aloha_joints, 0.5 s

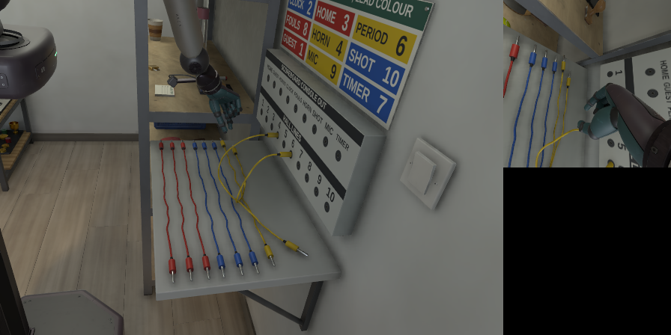R joints -5 61 15 99 16 -18 -74, 587 161 150, 29 -33 -90, 58 81 -11, 13, tips 15 27 124, 15 67 125, 6 43 74, -10 40 66, -21 39 59. Torso joints 940. Base. Camera 350 -807 607, 28 81 -51, 96 -25 13
[-0.090, 1.067, 0.264, 1.722, 0.288, -0.307, -1.286, 0.13, 0.015, 0.027, 0.124, 0.015, 0.067, 0.125, 0.006, 0.043, 0.074, -0.010, 0.040, 0.066, -0.021, 0.039, 0.059, 0.940, 0.000, 0.000, 0.000]

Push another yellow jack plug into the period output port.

[0.022, 1.217, 0.455, 1.682, 0.329, -0.421, -1.076, 0.14, 0.015, 0.027, 0.125, 0.015, 0.067, 0.125, 0.006, 0.043, 0.074, -0.010, 0.040, 0.066, -0.021, 0.040, 0.058, 0.940, 0.000, 0.000, 0.000]
